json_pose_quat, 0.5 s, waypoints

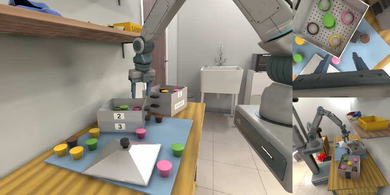R 565 -168 195, 14 -17 -97, -78 -62 0, 63. Camera 402 543 382, 18 -95 -27, -98 -18 -4
{"arm": {"position": [0.565, -0.168, 0.195], "rotation": [0.048, 0.894, -0.434, 0.101], "gripper": 0.063}}

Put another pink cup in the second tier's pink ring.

{"arm": {"position": [0.559, -0.104, 0.073], "rotation": [0.043, 0.863, -0.499, 0.069]}}
